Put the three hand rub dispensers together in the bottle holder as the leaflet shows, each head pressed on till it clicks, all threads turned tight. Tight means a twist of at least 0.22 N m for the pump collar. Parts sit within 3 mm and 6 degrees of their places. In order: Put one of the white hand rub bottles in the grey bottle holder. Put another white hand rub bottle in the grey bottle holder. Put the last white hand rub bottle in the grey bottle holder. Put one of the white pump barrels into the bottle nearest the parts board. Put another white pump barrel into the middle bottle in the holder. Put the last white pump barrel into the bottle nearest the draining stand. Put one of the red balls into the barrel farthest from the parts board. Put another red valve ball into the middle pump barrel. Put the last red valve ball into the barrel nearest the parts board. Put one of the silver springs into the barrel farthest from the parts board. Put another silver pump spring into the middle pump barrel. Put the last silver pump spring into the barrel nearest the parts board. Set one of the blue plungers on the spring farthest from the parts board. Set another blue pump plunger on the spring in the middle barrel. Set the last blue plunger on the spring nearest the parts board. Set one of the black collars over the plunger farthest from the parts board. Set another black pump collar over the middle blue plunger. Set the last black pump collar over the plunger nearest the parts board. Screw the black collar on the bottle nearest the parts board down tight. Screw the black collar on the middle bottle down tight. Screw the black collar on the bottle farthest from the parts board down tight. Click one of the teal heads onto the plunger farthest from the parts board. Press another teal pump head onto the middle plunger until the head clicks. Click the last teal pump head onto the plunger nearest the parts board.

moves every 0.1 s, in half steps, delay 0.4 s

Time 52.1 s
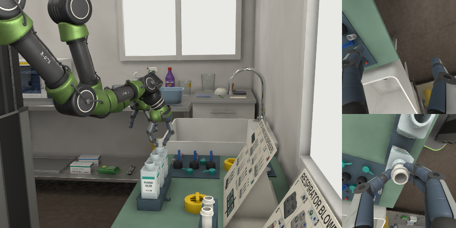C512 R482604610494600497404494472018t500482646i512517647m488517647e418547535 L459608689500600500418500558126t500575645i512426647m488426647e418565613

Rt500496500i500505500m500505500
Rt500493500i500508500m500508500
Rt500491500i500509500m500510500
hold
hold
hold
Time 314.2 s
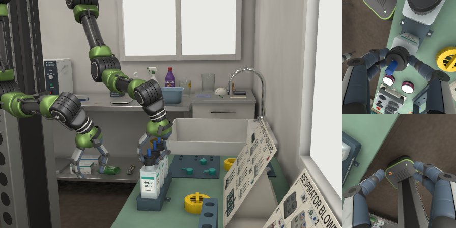C512 R426608541499600500418499443056t500463645i512536646m488536647e341548581 L474605560470595497595530508036t500526645i512474647m488473647e427532631

L497498505500466500500t500503500i500496500m500496500
L497498505500440500500t500505500i500494500m500495500
L497498505500408500500t500506500i500496500
L495498506500384500500t500503500
L495500506500370500500m500499500
L495500506500364500500
L495498506502364501500
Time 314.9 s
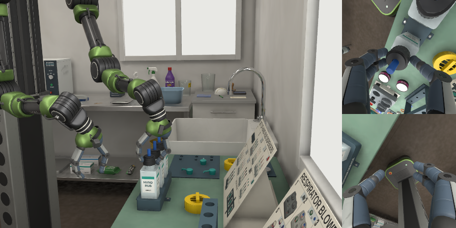C512 R426608541499600500418499443056t500463645i512536646m488536647e341548581 L474605560471595492592530525044t500531645i512470647m488469647e427532632

L496498505502366501500
L495498502502370501500
L495498502502372501500
L495498502502374501500
L495498502502376501500
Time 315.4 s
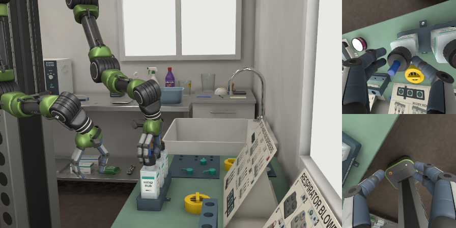C512 R426608541499600500418499443056t500463645i512536646m488536647e341548581 L473605561489595472534530589050t500534645i512467647m488467647e426532632

L496498500500376500500
L496498500500374500500
L496498498499372502500
L496498498499368502500
L499498497499366502500
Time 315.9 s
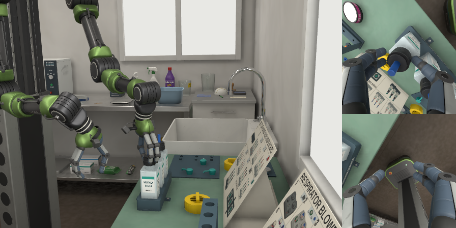C512 R426608541499600500418499443056t500463645i512536646m488536647e341548581 L473605560514596474453530583050t500534645i512467647m488467647e426532632

L499500497499364502500
L501500498500364500500
L501498498500362500500
L501498498500364500500
L501498498499366502500
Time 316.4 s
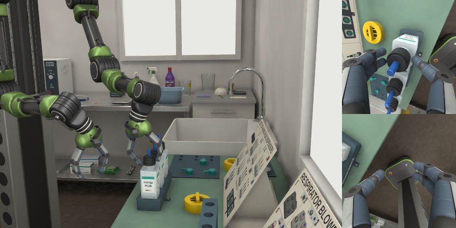C512 R426608541499600500418499443056t500463645i512536646m488536647e341548581 L473605560529596500404529500050t500534645i512467647m488467647e426532632

L502498501499380502500
L502498501498398499500
L501498503498434499500
hold
hold
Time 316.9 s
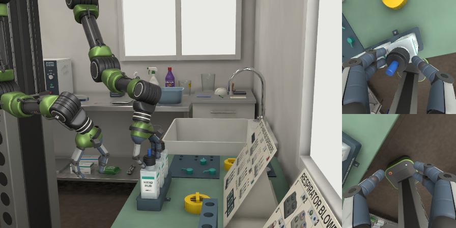C512 R426608541499600500418499443056t500463645i512536646m488536647e341548581 L473605559515596525450530418050t500534645i512467647m488467647e427532631

hold
hold
hold
hold
hold
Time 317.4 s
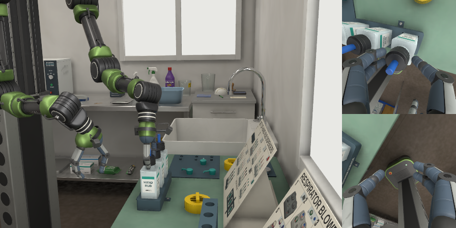C512 R426608541499600500418499443056t500463645i512536646m488536647e341548581 L473605559502596529493529404050t500534645i512467647m488467647e426532632

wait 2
Lt500496501i500506500m500505500
hold
Lt500495500m500505500
Lt500494500i500506500m500505500
Lt500494500i500506500m500505500
Lt500499500i500501500m500502500
Lt500493498i500506498m500505499
Lt500487495i500511496m500510497
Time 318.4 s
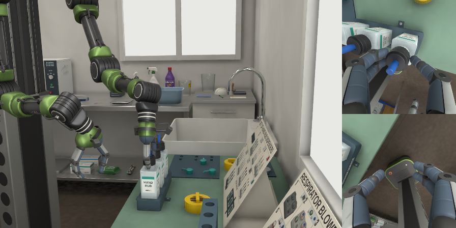C512 R426608541499600500418499443056t500463645i512536646m488536647e341548581 L473605559502596529493529404042t500530646i512472647m488471647e426532632

Lt500481493i500515495m500514495
Lm500514496
L498498504500514500500i500515496
L497498503500538500500t500483495
L496500505500572500500
L493500506500604500500
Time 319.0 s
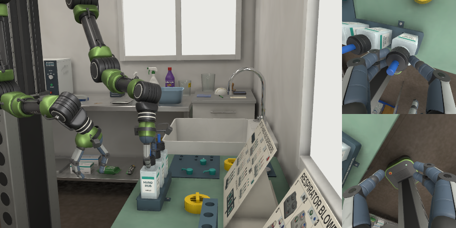C512 R426608541499600500418499443056t500463645i512536646m488536647e341549581 L473605559502596529493529404037t500527645i512474647m488474647e426532632

L493500506500624500500
L493500506500634500500
L495500506500638500500
L497500507500638500500
L498498508500638500500
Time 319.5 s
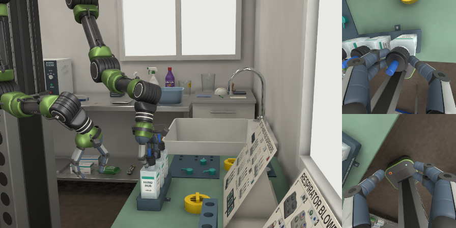C512 R426608541499600500418499443056t500463645i512536646m488536647e341548581 L473605560512596526460529413036t500527645i512474647m488474646e426532632

L498498508500636500500
L500500509500634500500
L501500507500630500500
L502500505500628500500
L502500505500626500500
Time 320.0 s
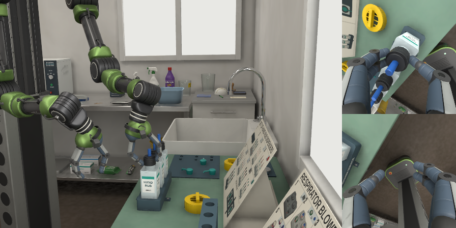C512 R426608541499600500418499443056t500463645i512536646m488536647e341548581 L473605560529596503405529489036t500527645i512474647m488474646e426532632

L503500503500626500500
L503500503499626497500
L504500502499628497500
L504500502498630499500
L504500502500634500500
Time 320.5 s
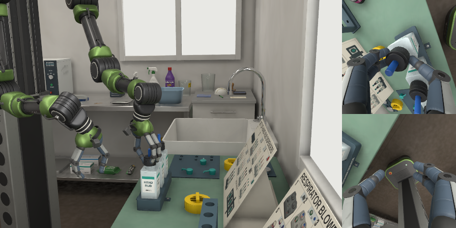C512 R426608541499600500418499443056t500463645i512536646m488536647e341548581 L473605561518596477438529573036t500527645i512474647m488474646e427532632

L504500500498636499500
L503500499498638499500
L501500498498638499500
L501500498499632497500
L499500497499618497500
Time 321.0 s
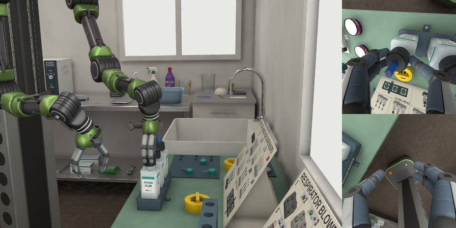C512 R426608541499600500418499443056t500463645i512536646m488536647e341548581 L474606561492595471525530592036t500527645i512474647m488474646e427532632

L500498500498588499500
L500498500498550499500
L499498502
L497498503500506500500
hold
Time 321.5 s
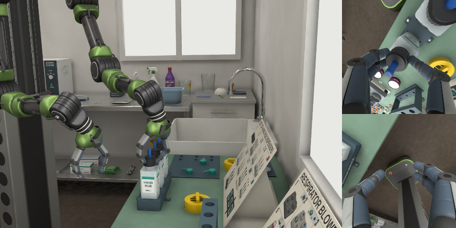C512 R426608541499600500418499443056t500463645i512536646m488536647e341548581 L474606560472596491591530529036t500527645i512474647m488474646e427532631

hold
L499498502
hold
Lt500492498i500508498m500507498
L499496502t500501500i500501500m500501500
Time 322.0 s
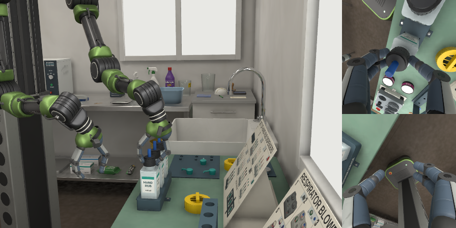C512 R426608541499600500418499443056t500463645i512536646m488536647e341548581 L474606560471596497595529508036t500527645i512474647m488474646e426532632

L499496502499498502500t500502500i500498500m500498500
L499498502499492502500t500502500i500497500m500497500
L498498504500476500500t500503500i500496500m500496500
L497498505500452500500t500504500i500494500m500495500
L497498507500424500500t500504500i500496500
L495500506500396500500
L495500506500376500500
L495498506500366500500
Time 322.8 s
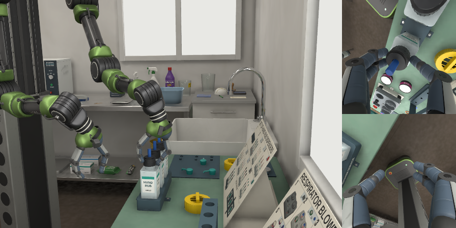C512 R426608541499600500418499443056t500463645i512536646m488536647e341548581 L474605560471596495594530516043t500531645i512470647m488471647e427532632

L495498506502364501500
L496498505502366501500
L494498504502368501500
L495498502502370501500
L495498502500372500500
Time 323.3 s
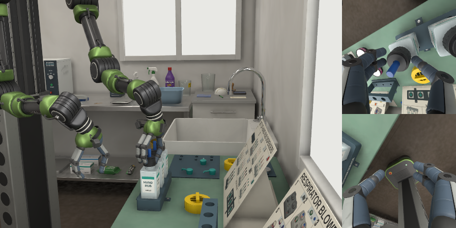C512 R426608541499600500418499443056t500463645i512536646m488536647e341548581 L473606561484595474551530580049t500534645i512467647m488467647e426532632

L496498500500376500500
L495498502499376502500
L496498500501376503500
L496498500501372503500
L496498498500370500500
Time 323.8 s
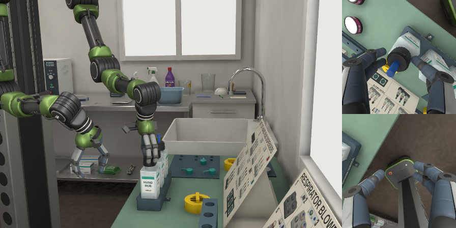C512 R426608541499600500418499443056t500463645i512536646m488536647e341548581 L473606561509596472470530591049t500534645i512467647m488467647e426532632

L496500498500366500500
L499500497500364500500
L501498498499364502500
L501498498499364502500
L501498498499364502500
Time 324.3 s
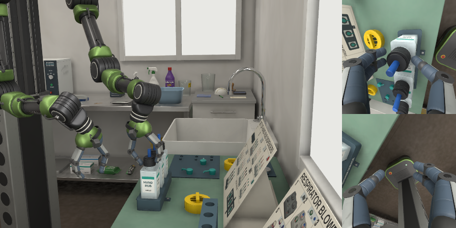C512 R426608541499600500418499443056t500463645i512536646m488536647e341548581 L473606560529596494406529519049t500534645i512467647m488467647e426532632

L503498499500364500500
L503498499500372500500
L502498501498386499500
L500498500498416499500
L499500502498452499500t500500501
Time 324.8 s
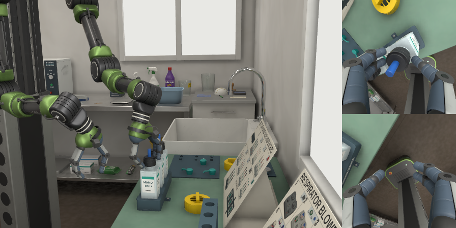C512 R426608541499600500418499443056t500463645i512536646m488536647e341548581 L473606560522596520428529437049t500534645i512467647m488467647e427532631

hold
hold
hold
hold
Lt500495500i500505500m500505500
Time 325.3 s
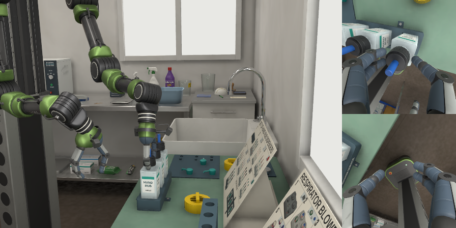C512 R426608541499600500418499443056t500463645i512536646m488536647e341548581 L473606559502596529493529405049t500534645i512467647m488467647e427532632

hold
Lt500494500i500506500m500505500
Lt500494500i500506500m500505500
Lt500499500i500506500m500501500
Lt500495498i500503499m500503499
Lt500489496i500508497m500508498
Lt500483495i500511497m500512497
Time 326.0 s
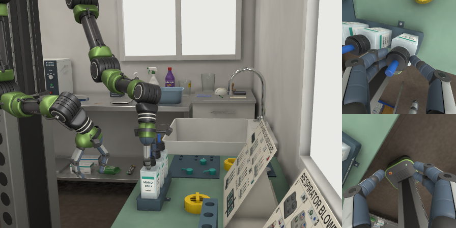C512 R426608541499600500418499443056t500463645i512536646m488536647e341548581 L473606560502596529493529404041t500529646i512472647m488471647e426532632

L497498503500514500500t500487497i500509498m500509498
L497498503500540500500i500510498m500510498
L496498505500572500500i500510497
L496498505500602500500t500487496
L493498506500624500500i500511497m500511497
L493500506500634500500t500486496
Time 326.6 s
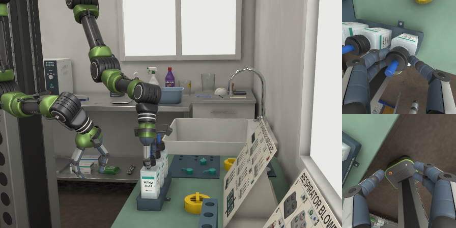C512 R426608541499600500418499443056t500463645i512536646m488536647e341549581 L473606560502596529492529405037t500527645i512473647m488473646e426532632

L495500506500638500500
L497498507500638500500
L498498508500638500500t500485496i500512497m500512497
L498498508500636500500
L501500507500634500500t500484495i500513496m500513496
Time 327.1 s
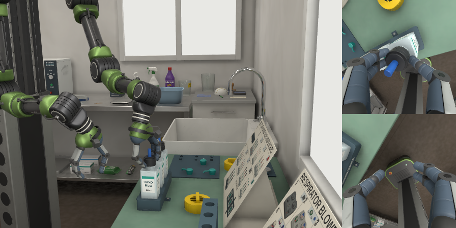C512 R426608541499600500418499443056t500463645i512536646m488536647e341548581 L473606560519596522437529428037t500527645i512474647m488473647e426532632

L501500507500632500500t500483495m500514496
L502498505500630500500
L502498505500626500500
L503498503501626498500
L503500503501626498500
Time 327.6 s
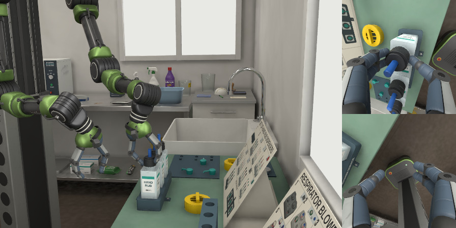C512 R426608541499600500418499443056t500463645i512536646m488536647e341548581 L473606561528596491408529527037t500527645i512474647m488473646e426532632

L503500503501628498500
L504500502498630499500
L502500501498634499500
L503498499498636499500
L503498499499638497500
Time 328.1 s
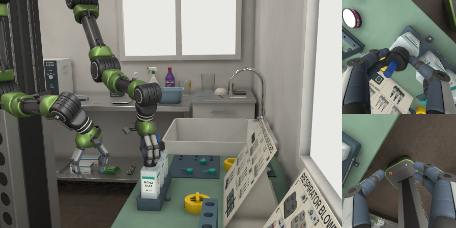C512 R426608541499600500418499443056t500463645i512536646m488536647e341548581 L473606561509596472470529591036t500527645i512474646m488473646e427532632

L503498497499638497500
L501500498498632499500
L501500498500618500500
L500498500498588499500
L499498502498550499500
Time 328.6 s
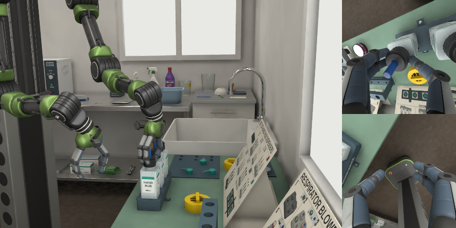C512 R426608541499600500418499443056t500463645i512536646m488536647e341548581 L474606561483595475552530580036t500527645i512474646m488473646e427532631

hold
hold
hold
hold
Lt500492498i500507498m500507498
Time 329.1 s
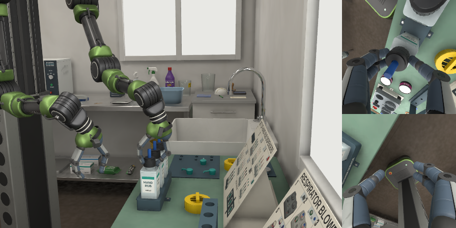C512 R426608541499600500418499443056t500463645i512536646m488536647e341548581 L474607560471596497595530510036t500527645i512474646m488473646e427532631

L497496501t500499500i500501500m500501500
L497496501500496500500t500502500i500498500m500498500
L498496504500488500500t500502500i500497500m500497500
L498498504500466500500t500503500i500496500m500496500
L497498505500438500500t500504500i500495500m500496500
L497498507499408502500t500504500
L497498507500384500500
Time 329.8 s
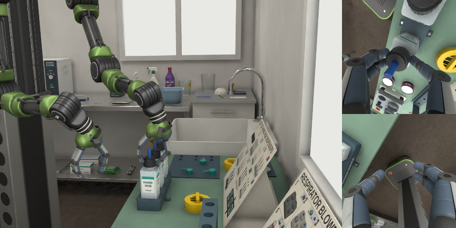C512 R426608541499600500418499443056t500463645i512536646m488536647e341548581 L474606560471596497595529509039t500529645i512473647m488472647e427532632

L497500507502370501500
L495498506502364501500
L496498505502364501500
L494498504502366501500
L494498504502370501500
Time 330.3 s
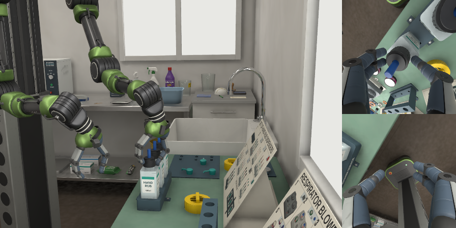C512 R426608541499600500418499443056t500463645i512536646m488536647e341548581 L474606561475595483579530553049t500533645i512467647m488467647e426532632

L494498504500372500500
L495500502500374500500
L495500502500374500500
L496498500501374503500
L496498498499374502500
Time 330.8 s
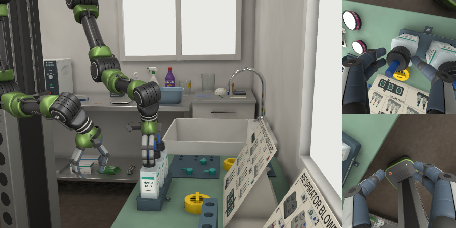C512 R426608541499600500418499443056t500463645i512536646m488536647e341548581 L473606561501595470497530595049t500534645i512467647m488467647e426532632

L496498498499372502500
L496498498500370500500
L496498498501366503500
L499498497499364502500
L501498498499364502500
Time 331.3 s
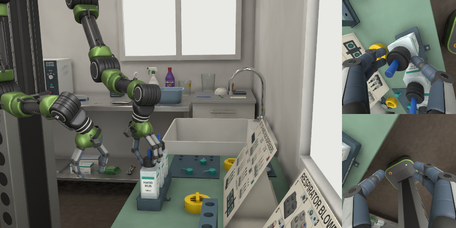C512 R426608541499600500418499443056t500463645i512536646m488536647e341548581 L473606560523596481426529560049t500534645i512467647m488467647e426532632

L501498498500364500500
L503498499500364500500
L503498499500366500500
L503498499498380499500
L502498501498400499500
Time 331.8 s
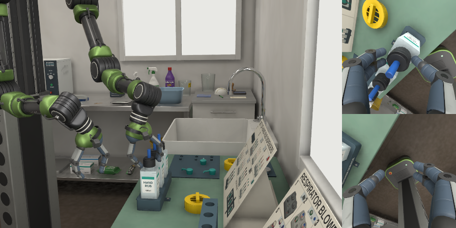C512 R426608541499600500418499443056t500463645i512536646m488536647e341548581 L473606560527596512412529461049t500534645i512467647m488467647e427532631

L499498502498436499500
L499500502500468500500
hold
L499498502500498500500
hold
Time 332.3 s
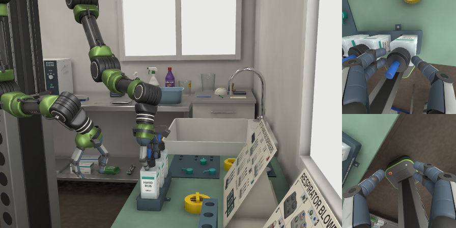C512 R426608541499600500418499443056t500463645i512536646m488536647e341548581 L473606560506596529480529407049t500534645i512467647m488467647e427532631

L498498504t500496500i500504500m500504500
Li500505500m500505500
Lt500496500
Lt500496500i500505500m500505500
Lt500496500i500505500m500505500
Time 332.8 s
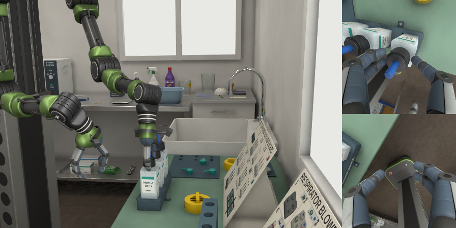C512 R426608541499600500418499443056t500463645i512536646m488536647e341548581 L473606559502596529493529405049t500534645i512467647m488467647e427532631

Lt500499500i500505500m500505500
Lt500501500i500501500m500500499
Lt500487496i500509497m500510497
Lt500473490i500518494m500519494
Lt500464483i500526490m500527490
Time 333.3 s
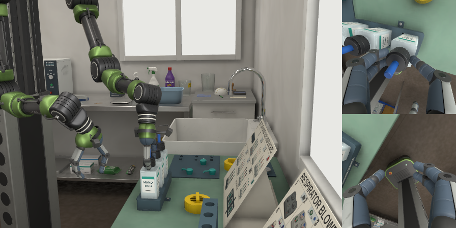C512 R426608541499600500418499443056t500463645i512536646m488536647e341548581 L473606560502596529493529405039t500529645i512473647m488473647e427532631

L497498501500504500500t500466484i500526490m500527490
L497498503500526500500t500468485m500528489
L495500502500556500500i500527490
L494500504500592500500
L493500506500620500500
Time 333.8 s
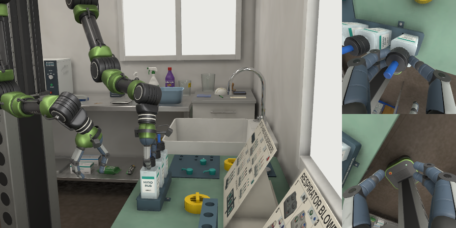C512 R426608541499600500418499443056t500463645i512536646m488536647e341548581 L473606560502596529493529405034t500526644i512475646m488474646e427532631

L493500506499636502500
L495500506499644502500
L495500506499644502500
L497500507499644502500
L498500508499642502500
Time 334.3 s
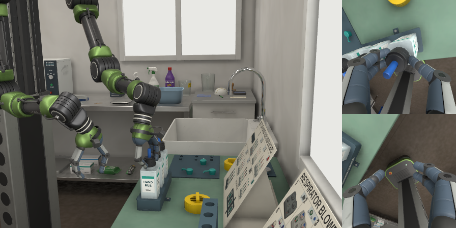C512 R426608541499600500418499443056t500463645i512536646m488536647e341548581 L473606560518595524442530424034t500525644i512475646m488474646e426532631

L500500509500642500500
L500500509500638500500
L501500507500636500500
L502502505502634501500
L504502506503632499500
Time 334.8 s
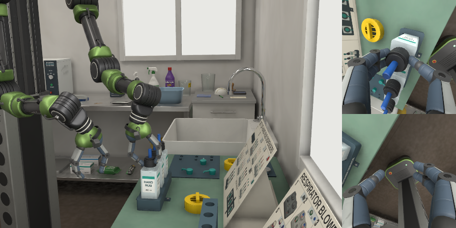C512 R426608541499600500418499443056t500463645i512536646m488536647e341548581 L473607560529596495406530515034t500525644i512475646m488474646e426532632

L505502504501634498500
L505502503500634500500
L504502502500638500500
L504502500501640498500
L505502498499644497500
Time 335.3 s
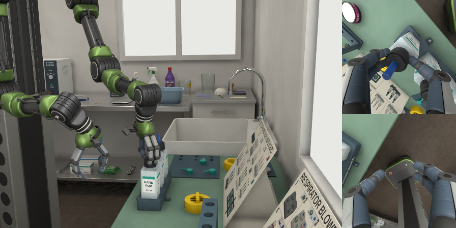C512 R426608541499600500418499443056t500463645i512536646m488536647e341548581 L473607561511595472463530588034t500525644i512475646m488474646e427532632

L505502498499642497500
L503500497499632497500
L502500496499612497500
L502500496499574497500
hold
